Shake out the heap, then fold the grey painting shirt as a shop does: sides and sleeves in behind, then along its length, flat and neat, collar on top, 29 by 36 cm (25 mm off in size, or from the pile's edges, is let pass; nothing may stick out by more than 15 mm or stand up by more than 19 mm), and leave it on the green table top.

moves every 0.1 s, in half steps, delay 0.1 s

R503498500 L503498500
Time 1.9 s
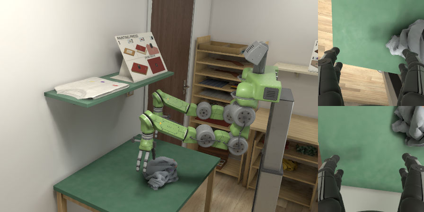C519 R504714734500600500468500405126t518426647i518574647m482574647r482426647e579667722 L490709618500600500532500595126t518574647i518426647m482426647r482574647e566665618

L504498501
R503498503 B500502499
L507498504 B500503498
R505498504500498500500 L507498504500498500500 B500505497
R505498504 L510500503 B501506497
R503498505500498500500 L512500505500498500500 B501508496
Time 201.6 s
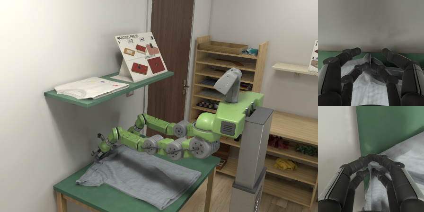C519 R452754770455585526574552457000t518498647i518507648m482506648r482492648e546697711 L408749708445577531550500587042t519529646i518471647m482490647r482506648e501691637

L502500494502500501500
R504496498502500501500
R504498498
hold
hold
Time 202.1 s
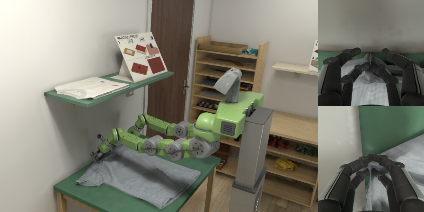C519 R451754771453584527573554458000t518498647i518507648m482506648r482492648e546698712 L408750707445577532550500587042t519529646i518471647m482490647r482506648e501692637

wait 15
R503504497t500527481i500459469m500457467r500543468 L504500495t500497500i500502500m500507493r500491490
R501510498t500508492i500480486m500479485r500522485 L504502495t500501500i500498500m500473497r500532496
R501512498t500485499i500508497m500508497r500494497 L504504495i500498500m500469497r500537495
R501510498t500481500i500519500m500519499r500483499 L504504495r500536498
Rt500481502m500521500r500480500 L504502495m500493501r500508501
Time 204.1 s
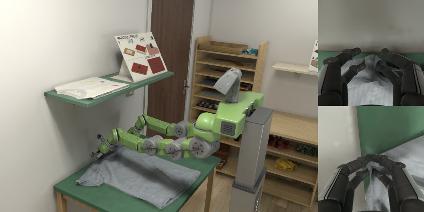C519 R451756771453584527573554458000t518494645i518506645m482507646r482492646e546698712 L408751707445577532550500587043t519530646i518470647m482473645r482526644e501692637

Rt500488501m500517501 Lm500504502r500494503
Rt500495500i500505500m500506500r500494500 Lm500507502r500490503
Rr500499500
Rr500501500
Ri500501500
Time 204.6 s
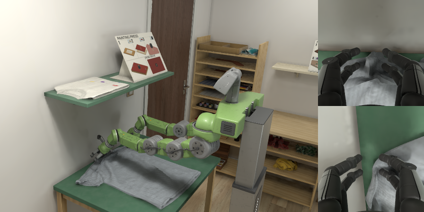C519 R451757771453584527573554458034t518475646i518525647m482525646r482474646e546697712 L408751707445577532550500587045t519530647i518470647m482469647r482531646e501691637

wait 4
Rm500501501 L505496494
R504498495
hold
hold
hold
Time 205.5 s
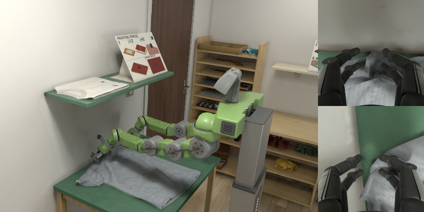C519 R451757771453584527573554458034t518475646i518525647m482525647r482474646e546698712 L408751707445577532550500587045t519530647i518470647m482469647r482531646e501692637

R504492495t500494500i500507500m500508500r500495500 L507492495t500506500i500494500m500495500r500505500
R508484494t500489500i500515500m500516500r500489500 L509486492498500499500t500512500i500489500m500489500r500511500
R511474493t500484500i500519500m500523499r500484500 L513476490t500516500i500484500m500484500r500516500
R515464492t500483500i500518500m500524499r500482500 L516466487t500517500i500482500m500482500r500518500
R518456491i500511500m500512500 L519460487498500499500t500517500i500482500m500482500r500518500
R519454490498500499500m500503500 L520456485498500496500t500517500i500482500m500482500r500518500e506508492
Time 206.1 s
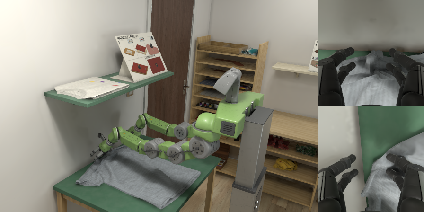C519 R453752770453584527573554458069t518458647i518543647m482546646r482459647e548700711 L410747706445577532550500587077t519547647i518454647m482454647r482546647e503696635

R519456490m500498500 L520456485t500517500i500482500m500482500r500518500e505512494
R520458491500500497500 L518458484t500514500i500483499m500483499r500517499
R526460491500500497500m500498500 L523458482498500499500
R533458488498500496500m500499500 L528456479t500506500r500505500
R541456488 L533456473t499503499i500499500m500499500
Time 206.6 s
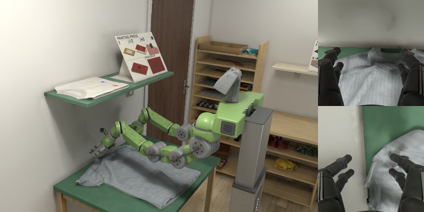C519 R459740767454585526574553458080t518452647i518548647m482549646r482452646e551703709 L415735702447579531550500587126t519572647i518426646m482426646r482574646e507701632

R548454486498500496500 L538452470500500497500t499501500
R558454483 L544448463
R564452483498500496500 L546446460
R568454484497500495500 L549446457
R569452482 L551446457498500499500
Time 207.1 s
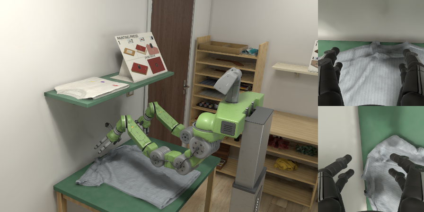C519 R473728764457587525575550457080t518452647i518548647m482548646r482452646e559706707 L426722693447579531550499587126t518574647i518426646m482426646r482574647e513705627

R572454482498500496500 L553446455
R572454482498500496500 L553448455
R572456482497500495500 L551450457498500496500
R569458482 L550452459
R564462486497500495500 L545456462
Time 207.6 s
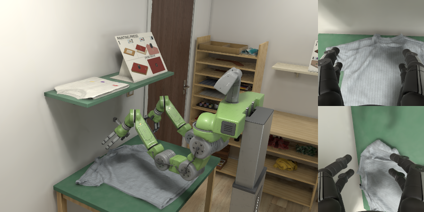C519 R490718760459588524576548456080t518452647i518548647m482548646r482452646e566707706 L438709683448580531550500586126t518574647i518426646m482426646r482574647e518706623

R557468488497500495500 L541462466
R549472488497500495500 L536468470
R540478489 L529472475
R529484493498500496500 L520480483497500497500
R519490495498500496500 L513488487
